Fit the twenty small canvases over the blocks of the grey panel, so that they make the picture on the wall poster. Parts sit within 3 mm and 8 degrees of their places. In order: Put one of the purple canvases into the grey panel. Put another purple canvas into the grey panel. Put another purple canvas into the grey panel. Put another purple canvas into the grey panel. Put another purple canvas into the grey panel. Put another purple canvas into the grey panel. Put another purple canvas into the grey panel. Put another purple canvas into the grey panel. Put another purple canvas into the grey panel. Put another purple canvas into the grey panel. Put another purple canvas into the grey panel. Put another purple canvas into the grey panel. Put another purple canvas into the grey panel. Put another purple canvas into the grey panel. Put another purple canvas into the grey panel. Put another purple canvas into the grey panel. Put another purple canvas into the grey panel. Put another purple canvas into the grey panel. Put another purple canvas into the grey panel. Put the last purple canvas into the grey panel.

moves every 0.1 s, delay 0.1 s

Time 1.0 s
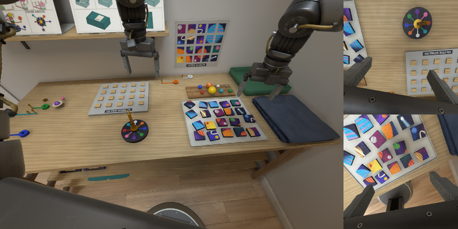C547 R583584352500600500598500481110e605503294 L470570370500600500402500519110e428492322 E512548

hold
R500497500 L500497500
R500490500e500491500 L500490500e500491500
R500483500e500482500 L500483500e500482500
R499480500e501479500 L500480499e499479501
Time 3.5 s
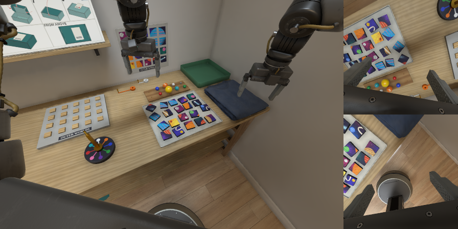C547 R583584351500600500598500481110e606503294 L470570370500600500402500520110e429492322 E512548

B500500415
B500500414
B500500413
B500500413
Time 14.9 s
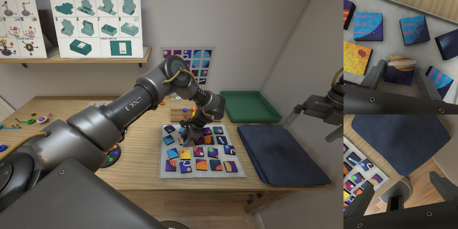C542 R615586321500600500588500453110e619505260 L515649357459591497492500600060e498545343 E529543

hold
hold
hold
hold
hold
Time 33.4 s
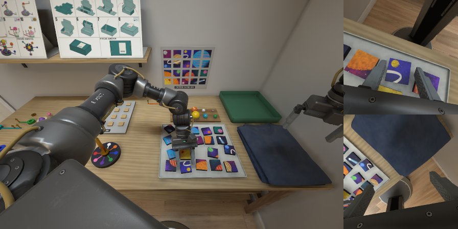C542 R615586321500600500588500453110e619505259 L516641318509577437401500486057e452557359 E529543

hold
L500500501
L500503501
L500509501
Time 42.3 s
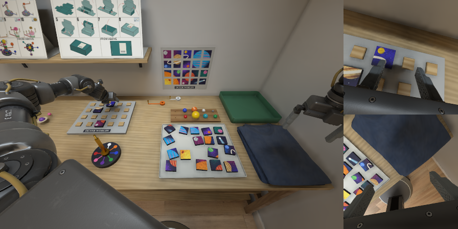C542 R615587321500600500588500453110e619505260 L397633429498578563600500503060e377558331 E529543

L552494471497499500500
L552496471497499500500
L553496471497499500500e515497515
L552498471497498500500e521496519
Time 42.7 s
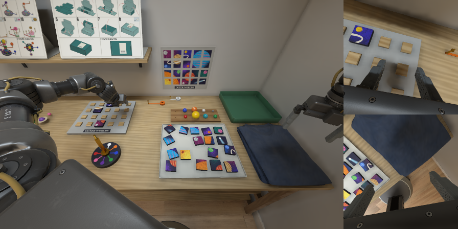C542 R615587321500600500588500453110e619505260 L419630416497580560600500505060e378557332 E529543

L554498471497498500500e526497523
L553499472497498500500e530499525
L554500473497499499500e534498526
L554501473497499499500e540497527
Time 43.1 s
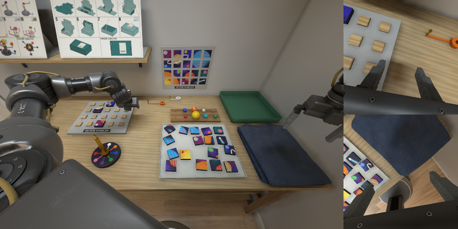C542 R615586321500600500588500453110e619505259 L440629405496582557600500507060e387556340 E529543

L553501473496499500500e547491528
L554501474497499500500e555481530
L555501475497498500500e563473527
L554502475497498500500e566470522
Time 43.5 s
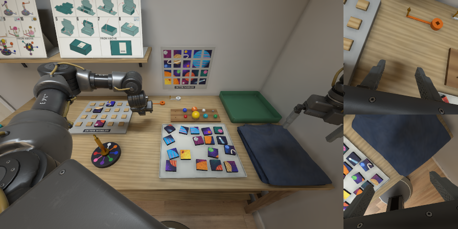C542 R615586321500600500588500453110e619505259 L459629396496584554600500508060e405552351 E529543

L554502476497498500500e571471517
L554503476497499500500e573471511
L554504478497499500500e569482506
L554504479497499500500e566488501
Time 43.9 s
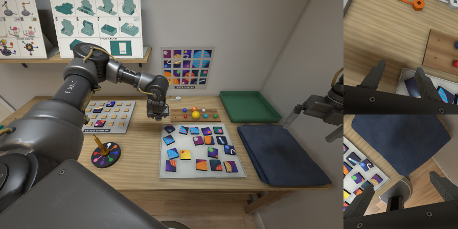C542 R615586321500600500588500453110e619505260 L480631387495586551599500510060e432541358 E529543

L555505479497498500500e567490496
L555505481497498499500e563495493
L556506482e557503491
L557507484497499499500e554509489
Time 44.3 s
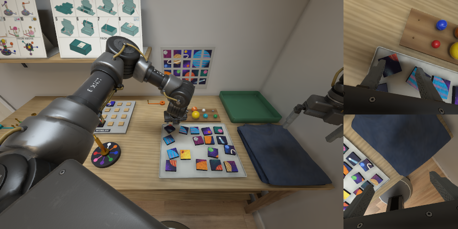C542 R615586321500600500588500453110e619505259 L502632379494588548599500512060e459537357 E529543

L556508486497499500500e552509486
L557509489497499500500
L558510491498499499500
L557511496498499499500
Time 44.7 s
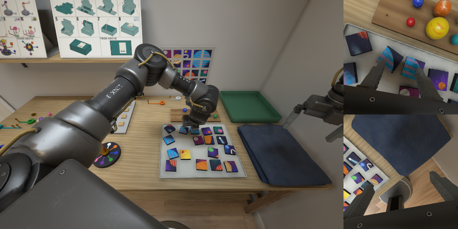C542 R615586321500600500588500453110e619505259 L528636373493590544599501514060e480540352 E529543

L554512501498499499500
L546512505498499499500
L536510508498499499500
L521506506
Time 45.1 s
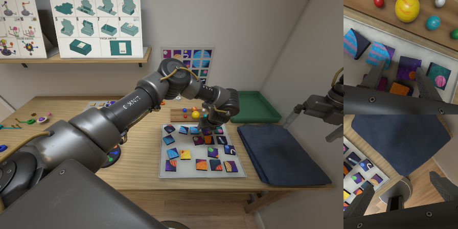C542 R615586321500600500588500453110e619505260 L546640373493591541599500516060e498548343 E529543

hold
L500500501
hold
hold
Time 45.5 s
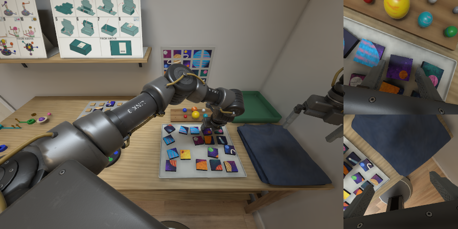C542 R615586321500600500588500453110e619505260 L552642375493591540599500516060e503551340 E529543

L499506501500499500500
L499511501
L499514501500499500500
L499512501
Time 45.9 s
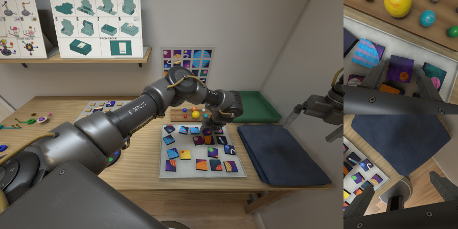C542 R615586321500600500588500453110e619505260 L551644375493591540599500517060e503552340 E529543

L500509500
L500506500
hold
hold
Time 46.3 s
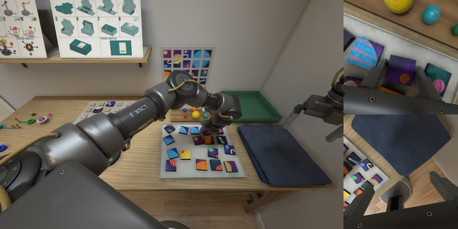C542 R615586321500600500588500453110e619505259 L551648375493591540598500517060e504555339 E529543

hold
L500500500500500500483
hold
hold
hold
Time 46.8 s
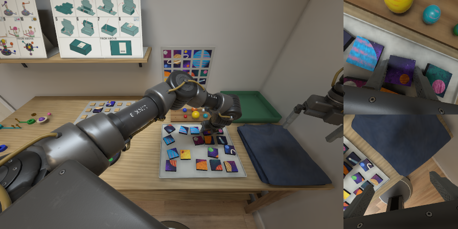C542 R615586321500600500588500453110e619505259 L551648375493591540598500517049e504556339 E529543

hold
hold
L499486500
L496474498500500500496
L482470492
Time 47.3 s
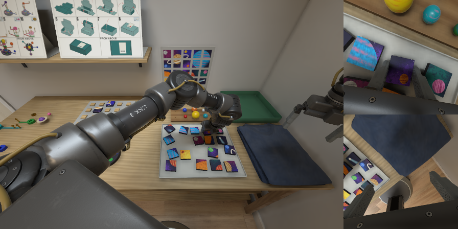C542 R615586321500600500588500453110e619505259 L551647375493591540598500517045e504555339 E529543

L464479485500501500500e468473521
L449484487500502500500e457472525
L442487493e454469522
L439489499499501501500e451473520
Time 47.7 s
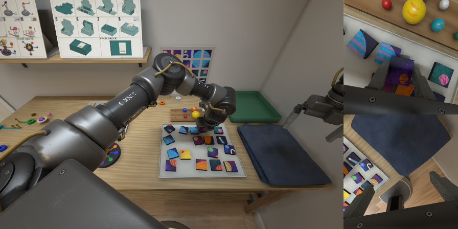C542 R615586321500600500588500453110e619505260 L539637371494591541599499516045e492544347 E529543

L438491503499501501500
L439492507
L439493510499501500500
L439495513499502500500
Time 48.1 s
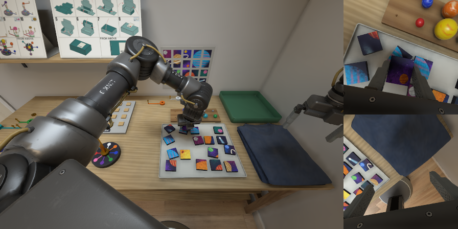C542 R615586321500600500588500453110e619505260 L518634371494591541599500514045e471535354 E529543

L440496515
L440496516500502501500
L442496517
L442497518
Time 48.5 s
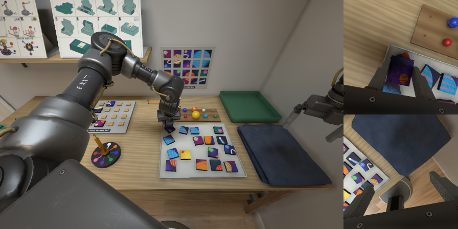C542 R615586321500600500588500453110e619505259 L494631376495591540599500512045e446534358 E529543

L441499519500501500500
L442499520500502500500
L443499521
L443500522500501500500e436519479
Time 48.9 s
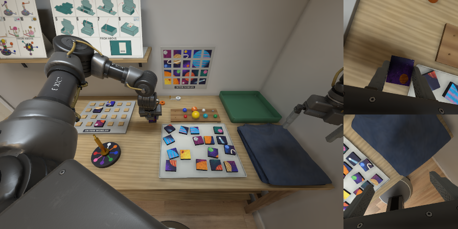C542 R615586321500600500588500453110e619505259 L469630384496591540600500510045e419535355 E529543

L443501522500502500500
L443501523
L443501523501501500500
L443502524501501500500
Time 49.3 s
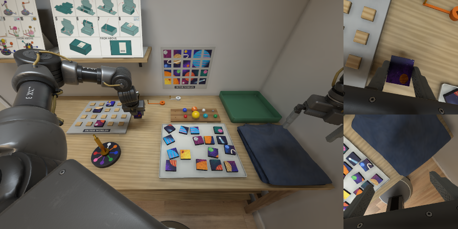C542 R615586321500600500588500453110e619505259 L446631393497592540600500507045e396542345 E529543

L445503524501502500500
L444504525
L444505525500502501500
L444506525
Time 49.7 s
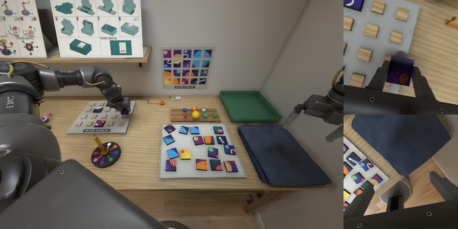C542 R615586321500600500588500453110e619505259 L423632403498591540600500506045e382547336 E529543

L446508525501502500500
L447510525
L448511524501501500500
L455512521500502501500
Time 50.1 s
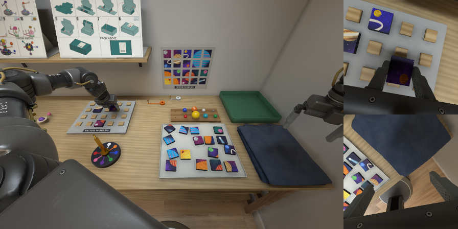C542 R615586321500600500588500453110e619505259 L401635413499591541600499503045e378550332 E529543

L465512517
L480507510
hold
L500499501
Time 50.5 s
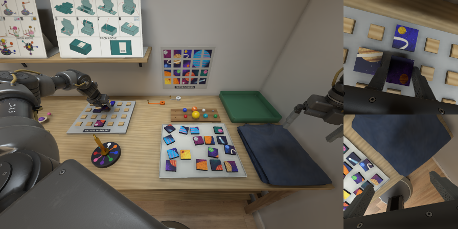C542 R615586321500600500588500453110e619505259 L386640419499591540600500501045e380552334 E529543

hold
hold
L501503500
L502505501
